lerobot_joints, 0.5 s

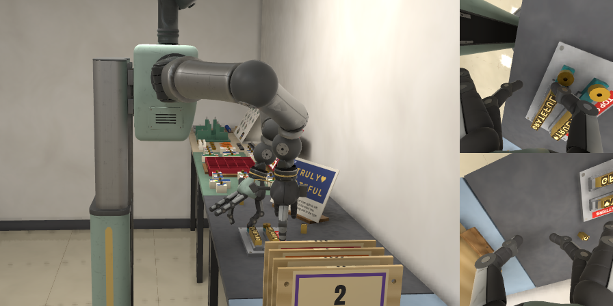R joints 101 68 -122 132 -68 -11 76, 363 -301 130, 2 5 -100, 26 96 5, 45, tips 0 -32 145, 23 103 129, 0 30 147, -23 101 131. L joints 80 15 -112 111 -64 0 18, 292 6 57, -32 -9 -94, 91 24 -33, 47, tips 0 34 145, 23 -103 129, 0 -31 147, -23 -101 130. Torso joints 809. Base. Camera 52 -1687 611, 11 98 -19, 99 -11 2
{"right_j1.pos": 100.9, "right_j2.pos": 67.6, "right_j3.pos": -121.8, "right_j4.pos": 131.9, "right_j5.pos": -67.7, "right_j6.pos": -10.8, "right_j7.pos": 75.9, "right_grip.pos": 36, "right_thumb_x.pos": 0.0, "right_thumb_y.pos": -32.3, "right_thumb_z.pos": 145.0, "right_index_x.pos": 23.0, "right_index_y.pos": 102.8, "right_index_z.pos": 128.9, "right_middle_x.pos": 0.0, "right_middle_y.pos": 30.2, "right_middle_z.pos": 146.8, "right_ring_x.pos": -23.0, "right_ring_y.pos": 100.5, "right_ring_z.pos": 131.1, "left_j1.pos": 79.8, "left_j2.pos": 15.4, "left_j3.pos": -111.8, "left_j4.pos": 111.0, "left_j5.pos": -63.5, "left_j6.pos": 0.1, "left_j7.pos": 17.9, "left_grip.pos": 37, "left_thumb_x.pos": 0.0, "left_thumb_y.pos": 33.9, "left_thumb_z.pos": 145.3, "left_index_x.pos": 23.0, "left_index_y.pos": -102.6, "left_index_z.pos": 129.2, "left_middle_x.pos": 0.0, "left_middle_y.pos": -30.6, "left_middle_z.pos": 146.7, "left_ring_x.pos": -23.0, "left_ring_y.pos": -101.3, "left_ring_z.pos": 130.4, "t1.pos": 809.1, "forward.pos": 0.0, "left.pos": 0.0, "turn_left.pos": 0.0}

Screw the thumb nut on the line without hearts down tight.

{"right_j1.pos": 100.8, "right_j2.pos": 67.5, "right_j3.pos": -121.8, "right_j4.pos": 131.7, "right_j5.pos": -67.7, "right_j6.pos": -10.7, "right_j7.pos": 75.8, "right_grip.pos": 36, "right_thumb_x.pos": 0.0, "right_thumb_y.pos": -32.5, "right_thumb_z.pos": 145.0, "right_index_x.pos": 23.0, "right_index_y.pos": 103.6, "right_index_z.pos": 129.1, "right_middle_x.pos": 0.0, "right_middle_y.pos": 30.3, "right_middle_z.pos": 146.7, "right_ring_x.pos": -23.0, "right_ring_y.pos": 103.8, "right_ring_z.pos": 127.8, "left_j1.pos": 79.5, "left_j2.pos": 20.2, "left_j3.pos": -112.9, "left_j4.pos": 116.3, "left_j5.pos": -63.4, "left_j6.pos": -2.2, "left_j7.pos": 18.0, "left_grip.pos": 35, "left_thumb_x.pos": 0.0, "left_thumb_y.pos": 31.5, "left_thumb_z.pos": 144.3, "left_index_x.pos": 23.0, "left_index_y.pos": -102.7, "left_index_z.pos": 129.4, "left_middle_x.pos": 0.0, "left_middle_y.pos": -30.5, "left_middle_z.pos": 146.7, "left_ring_x.pos": -23.0, "left_ring_y.pos": -102.6, "left_ring_z.pos": 128.9, "t1.pos": 809.1, "forward.pos": -0.1, "left.pos": 0.2, "turn_left.pos": 0.0}
